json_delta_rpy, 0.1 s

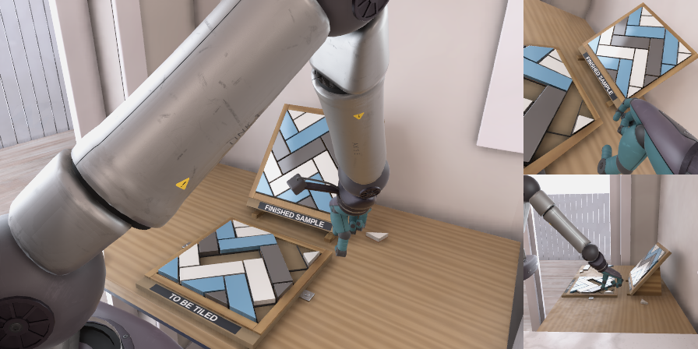R 572 -144 55, 0 0 -100, 94 33 0, 30, tips 16 16 107, 16 78 107, 7 44 74, -10 40 66, -21 39 59. Base. Camera -105 -291 501, 83 38 -40, 42 -91 0

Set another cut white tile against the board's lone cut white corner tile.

{"base": {"forward": -1.4, "left": -5.1, "turn_left": 0.0}}
